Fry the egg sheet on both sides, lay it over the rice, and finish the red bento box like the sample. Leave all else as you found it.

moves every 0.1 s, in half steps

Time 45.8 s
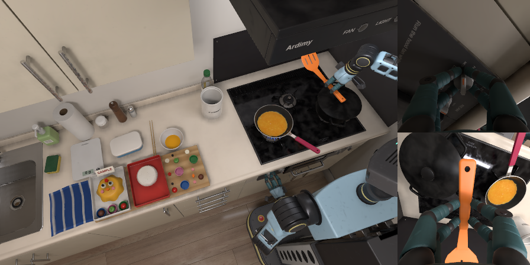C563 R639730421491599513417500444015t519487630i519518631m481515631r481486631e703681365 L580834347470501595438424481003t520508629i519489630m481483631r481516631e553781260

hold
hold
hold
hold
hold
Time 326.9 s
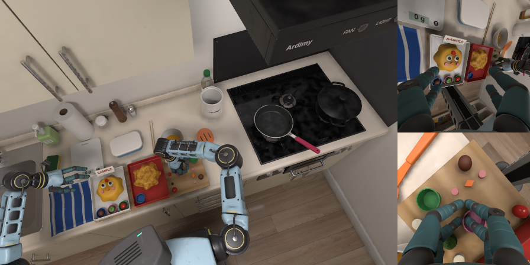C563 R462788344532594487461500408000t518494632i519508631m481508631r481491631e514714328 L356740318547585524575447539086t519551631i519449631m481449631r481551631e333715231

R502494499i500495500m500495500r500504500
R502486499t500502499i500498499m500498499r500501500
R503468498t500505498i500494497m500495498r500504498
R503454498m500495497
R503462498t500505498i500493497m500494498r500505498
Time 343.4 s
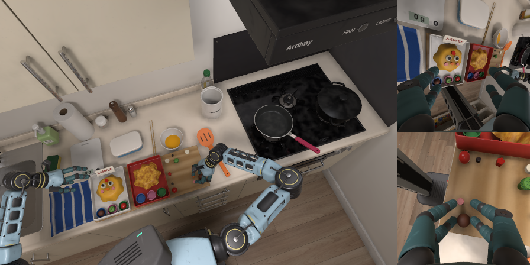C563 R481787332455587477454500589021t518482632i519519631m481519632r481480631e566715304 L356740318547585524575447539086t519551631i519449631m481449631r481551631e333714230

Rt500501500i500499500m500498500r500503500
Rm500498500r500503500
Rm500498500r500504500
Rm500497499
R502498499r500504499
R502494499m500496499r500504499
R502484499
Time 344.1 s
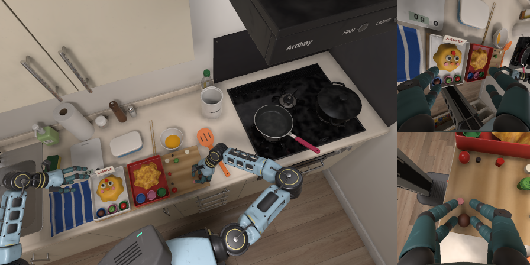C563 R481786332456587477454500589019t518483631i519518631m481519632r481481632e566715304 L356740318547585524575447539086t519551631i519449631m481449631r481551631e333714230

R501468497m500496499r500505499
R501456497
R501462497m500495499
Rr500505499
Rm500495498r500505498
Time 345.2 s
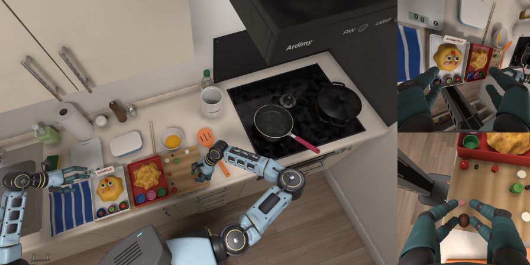C563 R481780332455587477454500589019t518483631i519518631m481518632r481483631e567714303 L356740318547585524575447539086t519551631i519449631m481449631r481551631e333714230

hold
hold
hold
R495480496500498500500
R482464490500494500500
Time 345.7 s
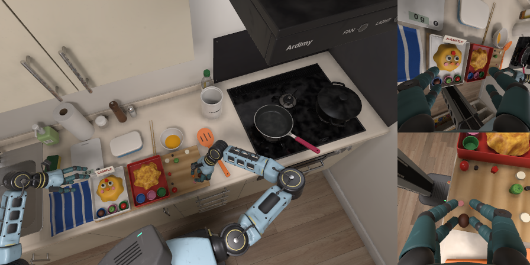C563 R480779332456587477454500589019t518483631i519518631m481517631r481482631e566713303 L356740318547585524575447539086t519551631i519449631m481449631r481551631e333714230

R446462477500484500500e465478535
R409476462500474500500
R380490454500468500500
R370496448500464500500
R366498446500464500500
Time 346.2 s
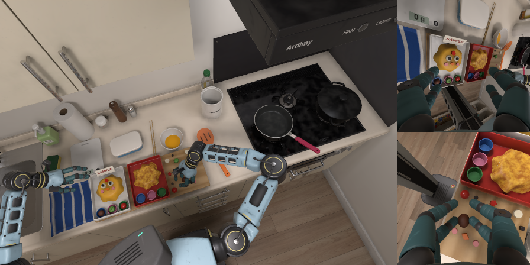C563 R459775324462587468436501577019t518483631i519518631m481517631r481482631e553709315 L356740318547585524575447539086t519551631i519449631m481449631r481551631e333715231

R368498445501462502500e368492567
R367498443499464503500r500506499
R367498443499464503500
R367500443499464503500m500495499
R366500446501464502500r500506498e347512514
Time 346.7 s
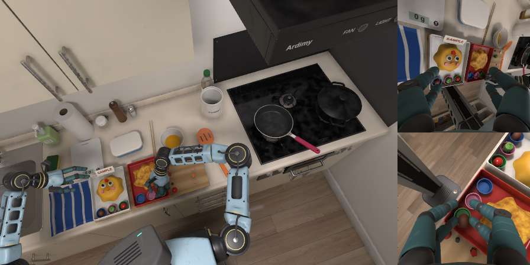C563 R430775312473587459418501557019t518483631i519518631m481517631r481483631e523709327 L356740318547585524575447539086t519551631i519449631m481449631r481551631e333714230

R369502447501464502500e345514499
R378508450501466502500e351520486
R408526460499474503500
R445542475500484504500
R478544488
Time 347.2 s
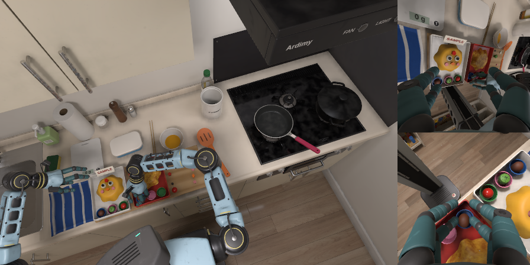C563 R409780304481587454408501539019t518483631i519518631m481518631r481483631e495714325 L355740318547585524575447539086t519551631i519449631m481449631r481551631e333714230

R495532496m500494498r500505498
R502516499
hold
hold
hold
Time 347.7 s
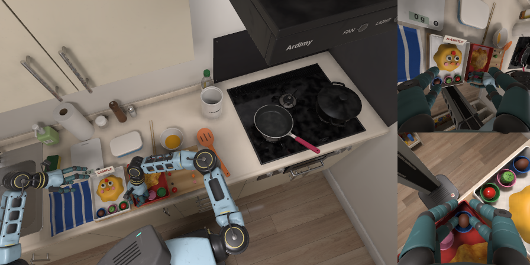C563 R408783303481587454408500538019t518483631i519518631m481517631r481483631e494717325 L356740318547585524575447539086t519551631i519449631m481449631r481551631e333714230

Rm500494498
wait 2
R503498501
hold
R504498500
hold
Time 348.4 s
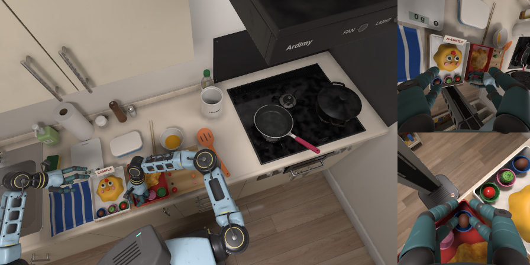C563 R408783304481587454408500539019t518483631i519518631m481517631r481483631e494717325 L356740318547585524575447539086t519551631i519449631m481449631r481551631e333714230

Rr500505499
hold
hold
hold
Rt500493500i500507500m500502499r500497499
Rm500504499r500495499
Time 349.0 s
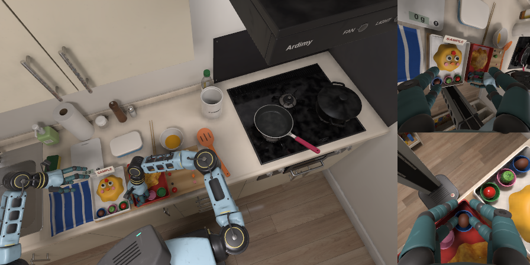C563 R409783304481587454408500539021t518481632i519519631m481517631r481482631e494717325 L356740318547585524575447539086t519551631i519449631m481449631r481551631e333714230

Rm500505499r500495499
Rm500505500r500496500
hold
Rm500503501r500498501
R502494499
R502484499
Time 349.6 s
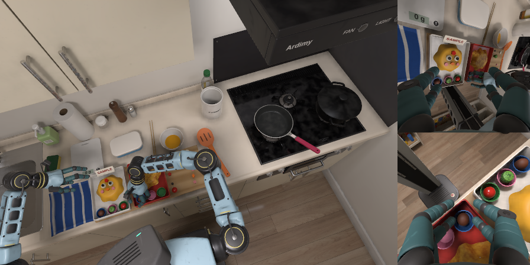C563 R409782304481587454408500539032t518476632i519524631m481524631r481476631e494717325 L356740318547585524575447539086t519551631i519449631m481449631r481551631e333714230

R510472508
R526464524
R548466548e540482511 Le502500503
R568478573e554484511
R581490591
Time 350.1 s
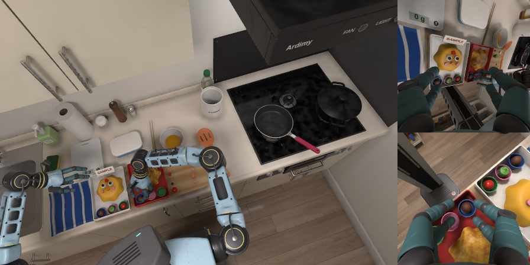C563 R413777309480587454408500539032t518476632i519524631m481524631r481476631e501713326 L356740318547585524575447539086t519551631i519449631m481449631r481551631e333714230

R587498597
R590498597
R590500597
R590500597e543504502
R588500598e533502501
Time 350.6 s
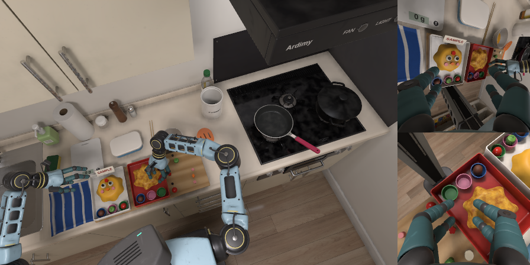C563 R434776332480586454408499539032t518476632i519524631m481524631r481476631e514714328 L356740318547585524575447539086t519551631i519449631m481449631r481551631e333714230

R587502597e523502500
R585506593e516506500
R569516575
R545526547
R522528521
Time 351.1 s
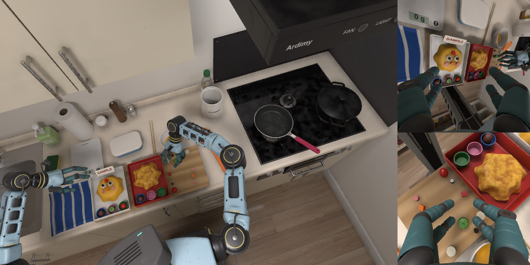C563 R449778350480586453408499539032t518476632i519524631m481524631r481476631e518716327 L356740318547585524575447539086t519551631i519449631m481449631r481551631e333714230

R509520506
hold
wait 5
Rt500497500i500502500m500502500r500498500
hold
Rm500502500
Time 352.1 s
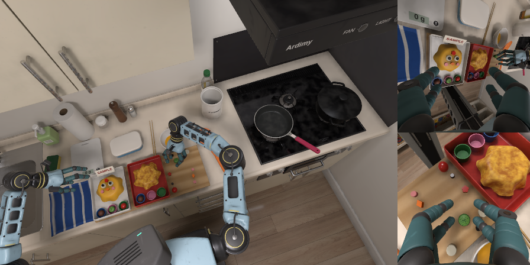C563 R450781352481587454408500539036t518473632i519526631m481526631r481474631e518717327 L356740318547585524575447539086t519551631i519449631m481449631r481551631e333714230

hold
R503502498
R503506501
R502512503
R501520502
R502524499
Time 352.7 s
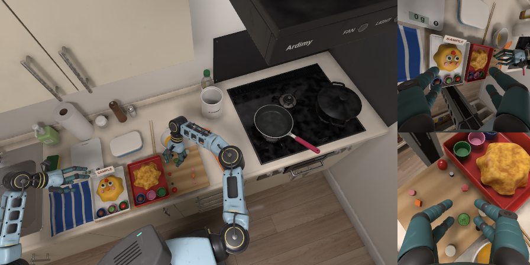C563 R450783352481587454408500539037t518473632i519526631m481527631r481474631e517718327 L356740318547585524575447539086t519551631i519449631m481449631r481551631e333714230

R503522498
R503514498
hold
R502502499
hold
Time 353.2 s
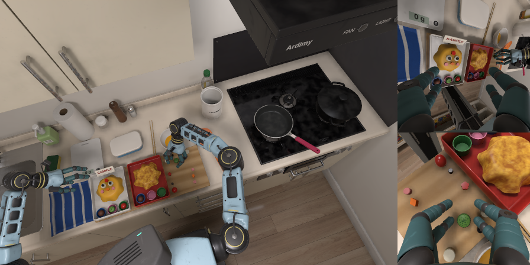C563 R450786352481587454408500539037t518473632i519526631m481527631r481474631e516720327 L356740318547585524575447539086t519551631i519449631m481449631r481551631e333714230

hold
hold
Rt500506500i500494500m500495500r500506500
hold
Rt500506500i500494500m500495500r500506500
Rt500506500i500495500m500495500r500505500
